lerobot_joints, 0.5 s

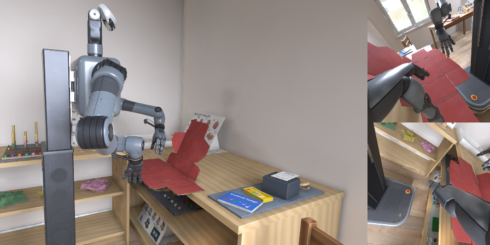R joints -27 52 -55 135 7 -56 -9, 177 -126 761, -10 -25 -96, 35 89 -27, 29, tips 59 103 74, 33 144 95, 6 153 101, -22 144 97. L joints 30 60 -48 101 104 -71 -60, 435 189 847, -25 0 -97, 8 100 -2, 96, tips 17 13 122, 29 -105 124, 6 -107 125, -13 -40 67. Torso joints 716. Base. Camera -182 -1169 1216, 51 85 -13, 86 -51 3
{"right_j1.pos": -27.2, "right_j2.pos": 52.2, "right_j3.pos": -54.8, "right_j4.pos": 135.4, "right_j5.pos": 7.0, "right_j6.pos": -56.3, "right_j7.pos": -8.9, "right_grip.pos": 30, "right_thumb_x.pos": 58.7, "right_thumb_y.pos": 103.3, "right_thumb_z.pos": 73.5, "right_index_x.pos": 33.5, "right_index_y.pos": 144.1, "right_index_z.pos": 95.2, "right_middle_x.pos": 5.6, "right_middle_y.pos": 152.8, "right_middle_z.pos": 101.2, "right_ring_x.pos": -21.9, "right_ring_y.pos": 144.1, "right_ring_z.pos": 97.0, "left_j1.pos": 30.5, "left_j2.pos": 60.2, "left_j3.pos": -47.9, "left_j4.pos": 101.2, "left_j5.pos": 104.3, "left_j6.pos": -70.7, "left_j7.pos": -59.9, "left_grip.pos": 100, "left_thumb_x.pos": 16.7, "left_thumb_y.pos": 12.7, "left_thumb_z.pos": 121.8, "left_index_x.pos": 29.0, "left_index_y.pos": -105.3, "left_index_z.pos": 123.7, "left_middle_x.pos": 5.6, "left_middle_y.pos": -107.5, "left_middle_z.pos": 124.8, "left_ring_x.pos": -13.1, "left_ring_y.pos": -40.4, "left_ring_z.pos": 67.0, "t1.pos": 716.0, "forward.pos": 0.0, "left.pos": 0.0, "turn_left.pos": 0.0}

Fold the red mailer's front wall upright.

{"right_j1.pos": -23.0, "right_j2.pos": 54.7, "right_j3.pos": -53.0, "right_j4.pos": 135.4, "right_j5.pos": 14.2, "right_j6.pos": -56.4, "right_j7.pos": -11.8, "right_grip.pos": 30, "right_thumb_x.pos": 58.0, "right_thumb_y.pos": 103.1, "right_thumb_z.pos": 73.5, "right_index_x.pos": 33.2, "right_index_y.pos": 145.1, "right_index_z.pos": 93.8, "right_middle_x.pos": 5.6, "right_middle_y.pos": 152.5, "right_middle_z.pos": 101.0, "right_ring_x.pos": -22.0, "right_ring_y.pos": 144.2, "right_ring_z.pos": 96.9, "left_j1.pos": 30.5, "left_j2.pos": 60.2, "left_j3.pos": -47.9, "left_j4.pos": 101.2, "left_j5.pos": 104.3, "left_j6.pos": -70.7, "left_j7.pos": -59.9, "left_grip.pos": 100, "left_thumb_x.pos": 16.5, "left_thumb_y.pos": 12.6, "left_thumb_z.pos": 121.8, "left_index_x.pos": 29.4, "left_index_y.pos": -106.6, "left_index_z.pos": 123.6, "left_middle_x.pos": 5.6, "left_middle_y.pos": -107.3, "left_middle_z.pos": 124.9, "left_ring_x.pos": -13.3, "left_ring_y.pos": -39.9, "left_ring_z.pos": 67.7, "t1.pos": 716.0, "forward.pos": 0.0, "left.pos": 0.0, "turn_left.pos": 0.0}
